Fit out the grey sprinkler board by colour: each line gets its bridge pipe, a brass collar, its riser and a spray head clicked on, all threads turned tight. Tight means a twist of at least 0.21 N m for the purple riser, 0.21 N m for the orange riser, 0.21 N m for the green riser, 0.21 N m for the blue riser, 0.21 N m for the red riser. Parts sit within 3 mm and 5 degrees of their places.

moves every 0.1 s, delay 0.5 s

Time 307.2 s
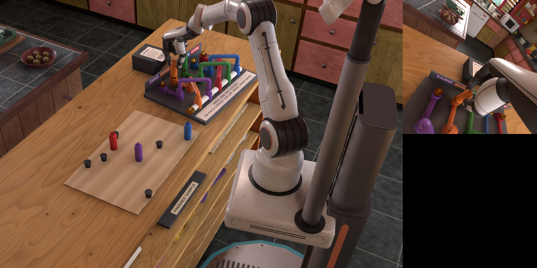C541 R487774684499600500426499568010t520545676i523588678m509563599r486558588l469558579e553663581

Rt483507500i515494500
Rt485509500i513492500
Rt494509500i506492499
Rt502509499i499491498
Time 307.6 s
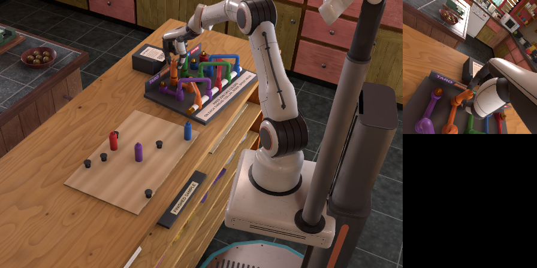C541 R487774684499600500427499568016t520541676i524592678m509563599r486558588l469558579e553663581

Rt507509499i495491498
Rt508505500i495493499
hold
Rt508504500i495495498
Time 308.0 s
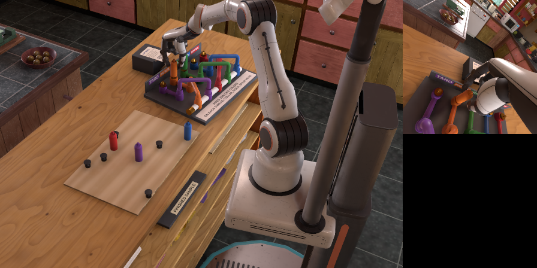C541 R487774684499600500426499568003t502549676i540584678m509563599r486558588l469558579e553663581

Rt509503499i494495497
Rt511503498i493495497
Rt512504498i493495497
Rt512505498i492494497
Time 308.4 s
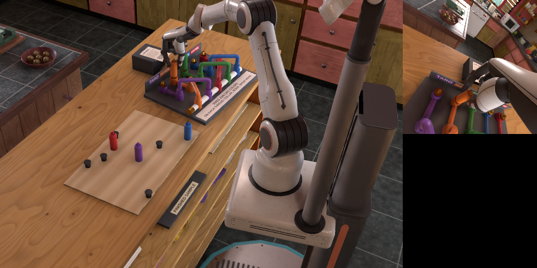C541 R486774684499600500426499568000t505552676i538582678m509563599r486558588l469558579e553663581

Rt511507498i493493497
Rt510508498i495492498
Rt505499500i497499500
Rt503497500i498502500
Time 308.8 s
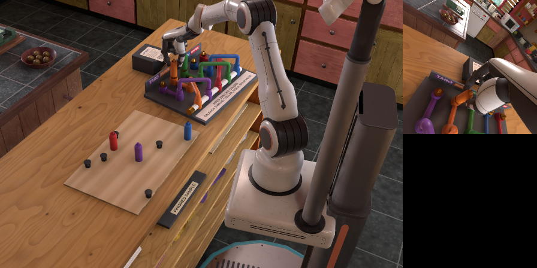C541 R486774684499600500426499568005t510548676i532586678m509563599r486558588l469558579e553663581

Rt502495499i500503499
Rt498497499i503503499
Rt491500500i509500500
Rt484505500i514496500
